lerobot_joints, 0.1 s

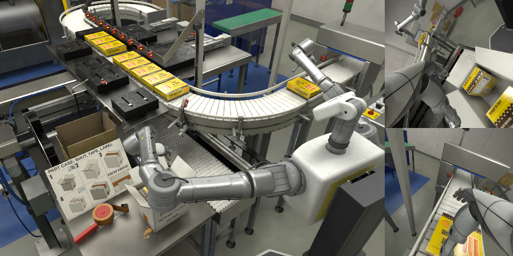R joints 69 50 -29 54 25 -95 85, 807 -576 515, 27 6 -96, 16 -99 -1, 104, tips 6 -35 118, 24 137 117, 7 136 118, -12 137 114. L joints 40 94 -42 97 132 -61 -93, 567 501 360, 34 0 -94, 0 100 0, 104, tips 9 10 133, 25 -112 135, 6 -113 135, -11 -113 131. Torso joints 771. Base. Camera -400 807 1362, 70 -36 -62, -45 -89 1
{"right_j1.pos": 69.2, "right_j2.pos": 49.6, "right_j3.pos": -28.8, "right_j4.pos": 53.7, "right_j5.pos": 25.3, "right_j6.pos": -94.7, "right_j7.pos": 85.3, "right_grip.pos": 100, "right_thumb_x.pos": 6.2, "right_thumb_y.pos": -34.7, "right_thumb_z.pos": 117.7, "right_index_x.pos": 24.5, "right_index_y.pos": 136.8, "right_index_z.pos": 117.2, "right_middle_x.pos": 6.6, "right_middle_y.pos": 136.4, "right_middle_z.pos": 118.0, "right_ring_x.pos": -11.6, "right_ring_y.pos": 137.0, "right_ring_z.pos": 114.4, "left_j1.pos": 39.6, "left_j2.pos": 93.6, "left_j3.pos": -42.3, "left_j4.pos": 96.5, "left_j5.pos": 131.8, "left_j6.pos": -61.3, "left_j7.pos": -93.2, "left_grip.pos": 100, "left_thumb_x.pos": 8.8, "left_thumb_y.pos": 9.9, "left_thumb_z.pos": 133.1, "left_index_x.pos": 24.9, "left_index_y.pos": -112.4, "left_index_z.pos": 134.9, "left_middle_x.pos": 6.5, "left_middle_y.pos": -112.6, "left_middle_z.pos": 135.3, "left_ring_x.pos": -11.4, "left_ring_y.pos": -113.2, "left_ring_z.pos": 131.3, "t1.pos": 771.1, "forward.pos": 0.0, "left.pos": 0.0, "turn_left.pos": 0.0}

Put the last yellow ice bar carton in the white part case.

{"right_j1.pos": 69.1, "right_j2.pos": 49.7, "right_j3.pos": -28.7, "right_j4.pos": 53.8, "right_j5.pos": 25.3, "right_j6.pos": -94.8, "right_j7.pos": 85.2, "right_grip.pos": 100, "right_thumb_x.pos": 6.4, "right_thumb_y.pos": -35.2, "right_thumb_z.pos": 117.3, "right_index_x.pos": 24.5, "right_index_y.pos": 136.8, "right_index_z.pos": 117.1, "right_middle_x.pos": 6.6, "right_middle_y.pos": 136.4, "right_middle_z.pos": 117.9, "right_ring_x.pos": -11.6, "right_ring_y.pos": 137.0, "right_ring_z.pos": 114.4, "left_j1.pos": 39.6, "left_j2.pos": 93.6, "left_j3.pos": -42.3, "left_j4.pos": 96.5, "left_j5.pos": 131.8, "left_j6.pos": -61.3, "left_j7.pos": -93.3, "left_grip.pos": 100, "left_thumb_x.pos": 8.8, "left_thumb_y.pos": 9.9, "left_thumb_z.pos": 133.1, "left_index_x.pos": 24.9, "left_index_y.pos": -112.5, "left_index_z.pos": 134.8, "left_middle_x.pos": 6.5, "left_middle_y.pos": -112.5, "left_middle_z.pos": 135.3, "left_ring_x.pos": -11.4, "left_ring_y.pos": -113.2, "left_ring_z.pos": 131.3, "t1.pos": 771.1, "forward.pos": 0.0, "left.pos": 0.0, "turn_left.pos": 0.0}
